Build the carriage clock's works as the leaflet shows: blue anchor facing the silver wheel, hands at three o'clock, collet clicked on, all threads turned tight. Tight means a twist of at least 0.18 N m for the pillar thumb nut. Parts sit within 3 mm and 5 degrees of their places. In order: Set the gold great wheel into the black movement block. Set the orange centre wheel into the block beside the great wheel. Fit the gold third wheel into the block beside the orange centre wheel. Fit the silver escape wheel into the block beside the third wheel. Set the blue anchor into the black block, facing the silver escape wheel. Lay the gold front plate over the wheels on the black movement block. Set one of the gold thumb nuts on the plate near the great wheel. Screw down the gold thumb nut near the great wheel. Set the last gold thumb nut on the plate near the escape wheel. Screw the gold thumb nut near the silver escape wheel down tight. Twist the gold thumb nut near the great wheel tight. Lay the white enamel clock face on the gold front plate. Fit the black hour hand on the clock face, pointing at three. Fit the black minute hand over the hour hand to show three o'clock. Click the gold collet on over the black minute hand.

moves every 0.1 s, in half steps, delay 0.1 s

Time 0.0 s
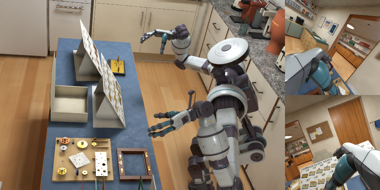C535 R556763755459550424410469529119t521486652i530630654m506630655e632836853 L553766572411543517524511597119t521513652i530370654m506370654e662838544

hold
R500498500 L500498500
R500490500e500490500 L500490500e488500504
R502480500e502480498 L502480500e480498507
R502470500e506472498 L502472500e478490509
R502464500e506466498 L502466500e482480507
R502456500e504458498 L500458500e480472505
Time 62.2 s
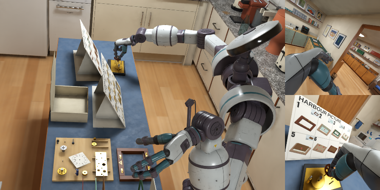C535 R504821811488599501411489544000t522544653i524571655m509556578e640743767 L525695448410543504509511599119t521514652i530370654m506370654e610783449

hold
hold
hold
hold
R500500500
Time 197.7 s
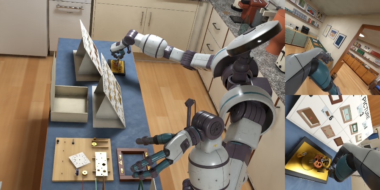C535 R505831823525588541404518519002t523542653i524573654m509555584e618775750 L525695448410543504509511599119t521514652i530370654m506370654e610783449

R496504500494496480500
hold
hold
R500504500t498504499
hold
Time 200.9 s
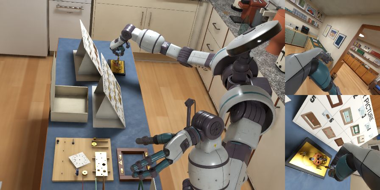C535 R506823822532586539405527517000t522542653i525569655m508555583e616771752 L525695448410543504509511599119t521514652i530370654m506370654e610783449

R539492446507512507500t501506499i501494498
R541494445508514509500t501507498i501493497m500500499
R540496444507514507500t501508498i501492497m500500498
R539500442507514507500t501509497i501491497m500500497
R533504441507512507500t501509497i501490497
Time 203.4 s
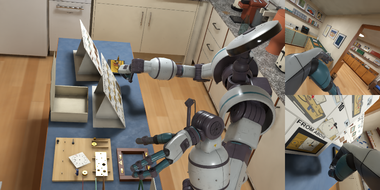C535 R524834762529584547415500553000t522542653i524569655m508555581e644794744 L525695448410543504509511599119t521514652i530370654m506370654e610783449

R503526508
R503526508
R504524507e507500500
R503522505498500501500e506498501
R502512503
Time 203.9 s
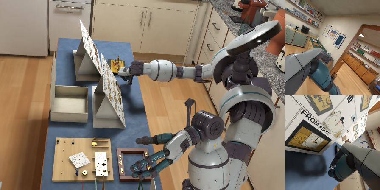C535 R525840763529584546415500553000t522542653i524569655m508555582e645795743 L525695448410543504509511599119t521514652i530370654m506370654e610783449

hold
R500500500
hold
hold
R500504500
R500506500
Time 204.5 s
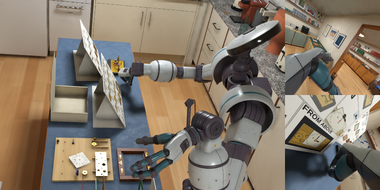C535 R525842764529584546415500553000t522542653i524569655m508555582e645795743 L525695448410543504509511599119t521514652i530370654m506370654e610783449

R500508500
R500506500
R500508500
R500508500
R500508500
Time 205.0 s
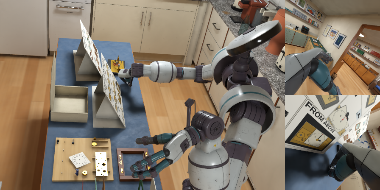C535 R525844764529584546415500553000t522542653i524569655m508555582e645795743 L525695448410543504509511599119t521514652i530370654m506370654e610783449

R500506500
R500500500t501506499
hold
Ri501494498m500500499
hold
hold
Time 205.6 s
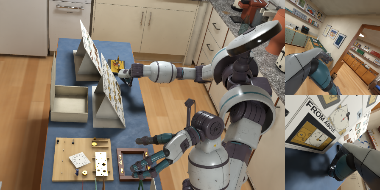C535 R525844764529584546415500553000t522543653i524569655m508555581e645795743 L525695448410543504509511599119t521514652i530370654m506370654e610783449

hold
Rt501503499i501497499
Rt500499500i500499500
Ri500501500
R500500500
Rt500499500i500501500
Ri500502500
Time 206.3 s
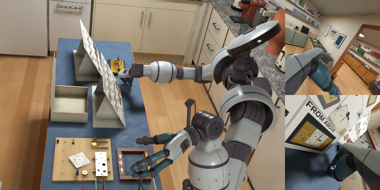C535 R525844764529584546415500553002t522541654i524570655m509555581e645795743 L525695448410543504509511599119t521514652i530370654m506370654e610783449

Rt500495500i499506500m500500501
Rt500493500i498512500m500501504
Rt500490500i498513500m500501505
Rt500491500i499511500m500499508
Rm500498505
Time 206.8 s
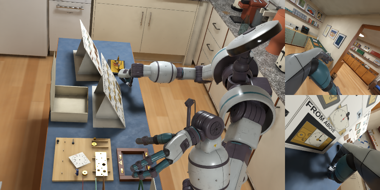C535 R525844764529584546415500553017t522532654i523583655m509556586e645795743 L525695448410543504509511599119t521514652i530370654m506370654e610783449

Rt500498500m500500503
Rm500500503
Rt500501500
hold
Rm500500501
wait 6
R500482500
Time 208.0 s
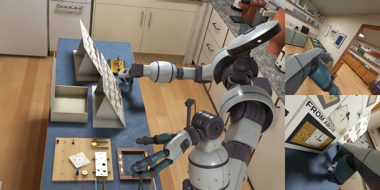C535 R525844764529584546415500553021t522529654i523587655m509554593e645795743 L525695448410543504509511599119t521514652i530370654m506370654e610783449

R500464500
R500452500
R502456499498500501500
R502470503491500508500
R504486507481500515500
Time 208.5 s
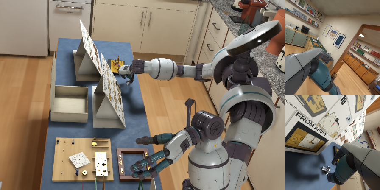C535 R525836764528584546415500553021t522529654i523587655m509554593e645793745 L525695448410543504509511599119t521514652i530370654m506370654e610783449

R506496510474500519500
R506498510471500521500
R508500509469500522500
R508500509469500522500
R509500511469500522500
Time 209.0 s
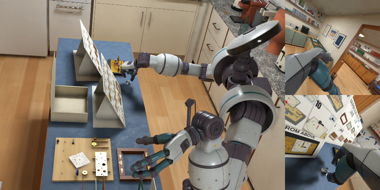C535 R526834765514596525415498553021t522529654i523587655m509554593e655793745 L525695448410543504510511599119t521514652i530370654m506370654e610783449

R508502512469500522500
R508502512469500522500
R508502512469498522500e537510488
R508502509471498521500e535510487
R509502511471500521500
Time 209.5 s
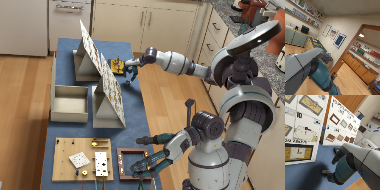C535 R527835767493600495415497553021t522529654i523587655m509554593e667796742 L525695448410543504510511599119t521514652i530370654m506370654e610783449

R506504510469500522500
R506504510469500522500
R508506509469500522500
R508504512469500522500
R508506512469500522500
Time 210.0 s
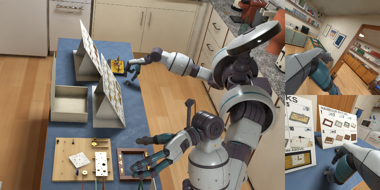C535 R528835768475591468416496554021t522529654i523587655m509554593e672801737 L525695448410543504510511599119t521514652i530370654m506370654e610783449

R506506510469500522500
R508508509471500521500
R505506508474500522500
R504504507479500516500
R502504503485500510500
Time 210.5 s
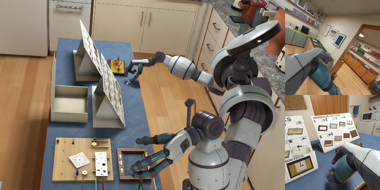C535 R529836769460576448417494555021t522529654i523587655m509554593e673806731 L525695448410543504510511599119t521514652i530370654m506370654e610783449

R502500503492500505500
hold
hold
hold
Rt500499500i499502500
Rt500490502i499512502
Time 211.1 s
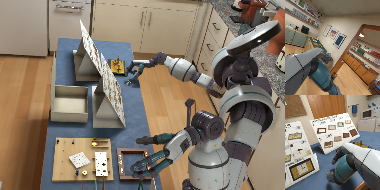C535 R529836770457570443417494556021t522529654i523587655m509554593e672808729 L525695448410543504509511599119t521514652i530370654m506370654e610783449

Rt499475502i498527501
Rt500468500i499532499
Rt500469497i500528496
Rt501479496i501517496
hold
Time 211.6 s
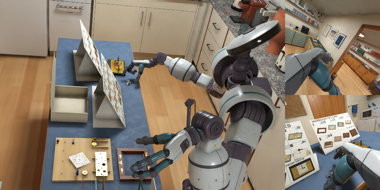C535 R529836770457570443417495556070t521497655i521622655m509554593e672808729 L525695448410543504509511599119t521514652i530370654m506370654e610783449

hold
hold
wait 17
R500502500t500507501i500490502
R498502501500498500500t500511501i500487502
R499502503500496500500t500513501i500486502
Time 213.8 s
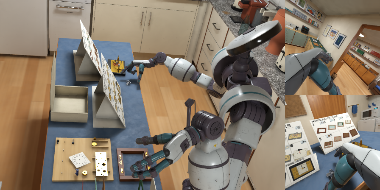C535 R529836770457570443417495556083t522488652i522627653m509554593e672808729 L525695448410543504509511599119t521514652i530370654m506370654e610783449

R499502506500496500500t500511500i500489500
R500504504500496500500t499511500i499489500
R500504504500496500500t499511500i499489497
R499502506500496500500t500509499i501489492
R499502506500496500500t501510492i502490487
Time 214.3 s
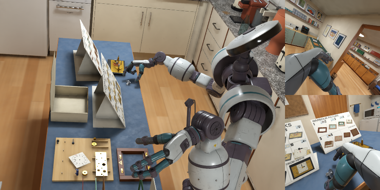C535 R529837770459570441415495553053t521507653i521606654m509554593e670808730 L525695448410543504509511599119t521514652i530370654m506370654e610783449

R498502504500496500500t502511484i503491484
R499504503500496500500t502510482i502491489
R500502504500496500500i502491495
R500504504500496500500t500506495i501490499
R499502506500496500500t500508499i501490500
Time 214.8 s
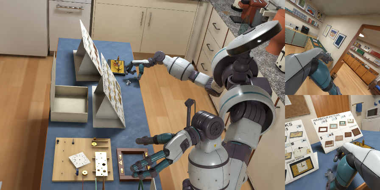C535 R529837771461570440413494550029t524523635i525589636m509554593e668807731 L525695448410543504509511599119t521514652i530370654m506370654e610783449

R498502504500496500500t500510500i501494500
R498502504500496500500i501495500
R499504503500496500500t500506500
R500506504500496500500t500505500i500499500
R499506503500496500500t500498499i500497499m500500499
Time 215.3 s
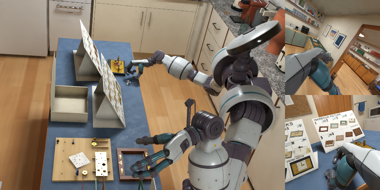C535 R529838773463570438412494546012t524534634i526578636m509554593e666807732 L525695448410543504509511599119t521514652i530370654m506370654e610783449

R498506501t500498499i500499499m500500501
R500506500500498500500t500501500
R499506498t500504500i500501500m500500501
R499506498
R499506498t500500499i500499500m500500499
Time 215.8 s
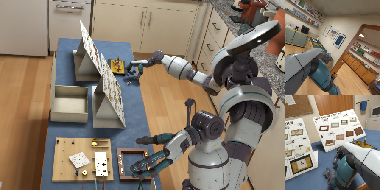C535 R529840773465570438411494544009t524536634i526577635m509554593e664807732 L525695448410543504509511599119t521514652i530370654m506370654e610783449

R499508498t501502499i501496499m500500497
R499508498t500499500i500501500m500500499
R499508498t500502500i500499500
R498506497t500501501i499502501m500500502
R498506497
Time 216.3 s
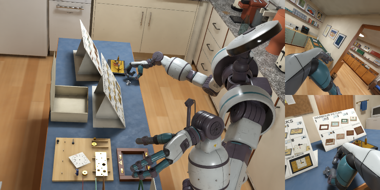C535 R529842772465570438411494544007t524538633i527576635m509554592e664808731 L525695448410543504509511599119t521514652i530370654m506370654e610783449

R499506498
R499508498
R499508498
R501506497
hold
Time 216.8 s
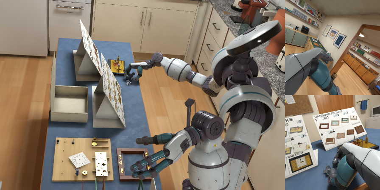C535 R528843772465570437411494544007t524539634i526577635m509554593e663808731 L525695448410543504509511599119t521514652i530370654m506370654e610783449

R500502500
hold
hold
R498504497500498500500
R496508493500496500500
R494510490
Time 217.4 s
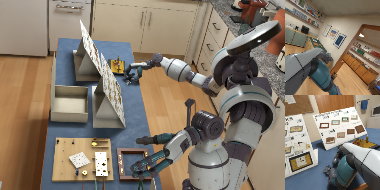C535 R528844771465570437410494543007t524539634i526577635m509554593e663808731 L525695448410543504509511599119t521514652i530370654m506370654e610783449

R494510490502496499500
R496506491
R497504492
R498504494
R497502495
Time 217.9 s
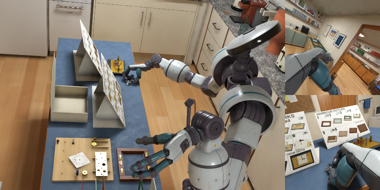C535 R527846768467570437409494541007t524539634i526577635m509554593e662809730 L525695448410543504509511599119t521514652i530370654m506370654e610783449

R498500497
hold
hold
hold
Rt500504500i501496500
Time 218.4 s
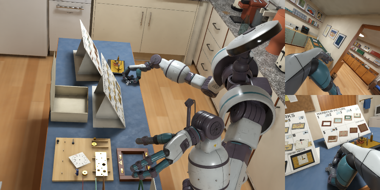C535 R527846768467570437409494541006t524539634i526577635m509554593e662809730 L525695448410543504509511599119t521514652i530370654m506370654e610783449

Rt500505500i501495500
R499500498t500505500i501495500
Rt500504500i500495500
Ri500495500
Rt500500499i500499499m500500499
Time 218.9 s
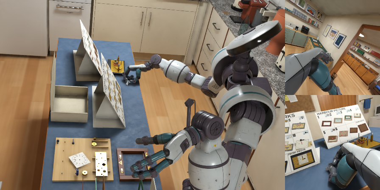C535 R527846768467570437409494541000t524544634i527571636m509554593e662809730 L525695448410543504509511599119t521514652i530370654m506370654e610783449

Rt501502497i501497497m500500497
Rt501505497i501495497m500499496
Rm500500496
Rt500505499i501495499m500500496
Rt500503499m500500496
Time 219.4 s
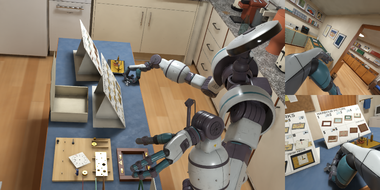C535 R527846768467570437409494541000t525548631i528566633m509554588e662809730 L525695448410543504509511599119t521514652i530370654m506370654e610783449

Rt499498502i499502502m500500505
Rt499501502i499500502
Rt500503502
Rt500499500i500500501
Rt501503498i501496498m500500499
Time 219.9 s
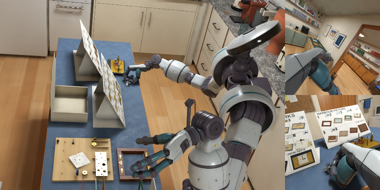C535 R527846768467570437409494541000t524549634i527567636m509554593e662809730 L525695448410543504509511599119t521514652i530370654m506370654e610783449

Rt500505497i501494497m500500497
R500500500498498501500t501504498i501497498
R498500501496496505500t500497500i499504500m499500500
R498500501493492507500t500492501i499510500m500500502
R497500499491490508500t500491501i499510500m500500503
R497500499489488509500i499507500
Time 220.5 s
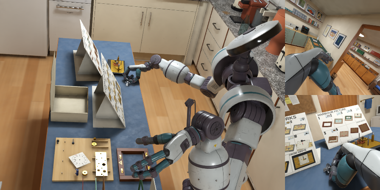C535 R526846768467567434408493539000t524546633i527569635m508554591e660810729 L525695448410543504509511599119t521514652i530370654m506370654e610783449

R496500500489488509500t500497500
R497500502489490509500
R498498501491490508500
R500500500494494506500
hold
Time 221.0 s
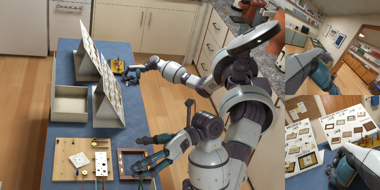C535 R526846767468558425406488531005t524540633i526576635m509554593e652810729 L525695448410543504509511599119t521514652i530370654m506370654e610783449

hold
hold
R501498497500496500500
R500498496500492500500
R498498494
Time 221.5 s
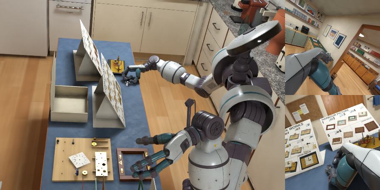C535 R526845767469557424405487528005t524540633i526576635m509554593e651810729 L525695448410543504509511599119t521514652i530370654m506370654e610783449

R497502492
R499502491
R498502494
hold
hold
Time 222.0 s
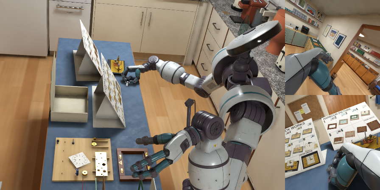C535 R525846765471557423405487527005t524540633i526576635m509554593e650810729 L525695448410543504509511599119t521514652i530370654m506370654e610783449

R500500500
hold
Rt500503500i500499500
Rt500507500i500496500
Rt500506500
Rt500504500i501495500
Rt500503500i501495500
Rt500499499i500499499m500500499
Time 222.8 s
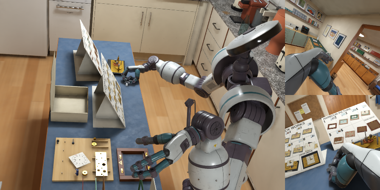C535 R525846765471557423405487527000t524546634i527572635m509554593e650810729 L525695448410543504509511599119t521514652i530370654m506370654e610783449

Ri500500499m500500497
hold
Rt500502500i500498500m500500497
Rt500502500m500500498
Rm500500498
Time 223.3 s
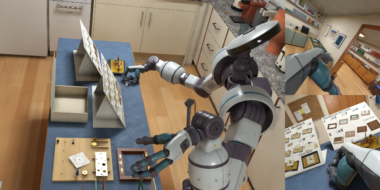C535 R525846765471557423405487527000t524545633i527571635m509554590e650810729 L525695448410543504509511599119t521514652i530370654m506370654e610783449

R500500500502500499500t500502499
R499494498509500496500t500503499m500500498
R500488496518500495500m500500497
R498482494529500493500i500498499
R499484491535500492500m500500498
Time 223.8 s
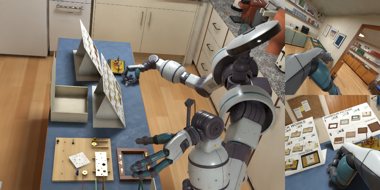C535 R525845765472563427404487526000t524546633i527571636m509554587e653809730 L525695448410543504509511599119t521514652i530370654m506370654e610783449

R499482491538500490500
R498484489538500490500
R496482491538500490500
R496484491537500491500
R497486488538500492500
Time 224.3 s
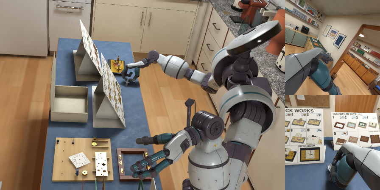C535 R525841764479587455403488521000t524546633i527571636m509554585e663803736 L525695448410543504509511599119t521514652i530370654m506370654e610783449

R497488488540500491500
R496488486538500490500
R496488486538500490500
R496492483538500490500
R497492485540500491500
